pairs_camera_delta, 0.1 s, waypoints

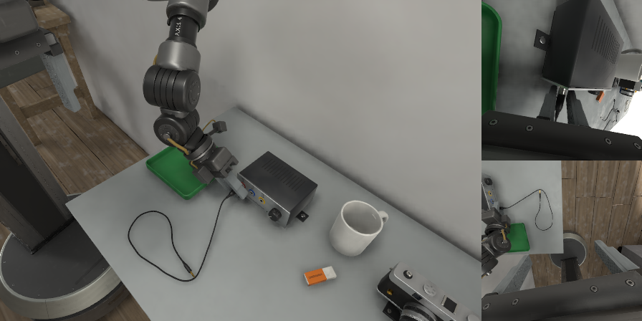R -244 -38 317, -5 68 73, -54 60 -59, 110. L -5 73 658, 59 71 39, 58 -3 -81, 18. Camera 565, 5 -68 -73

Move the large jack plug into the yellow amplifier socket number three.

R: position x=+0 y=+0 z=+0 | L: position x=-1 y=+0 z=+1 rotation rx=+0.2 ry=-0.1 rz=-0.3 grip=-18
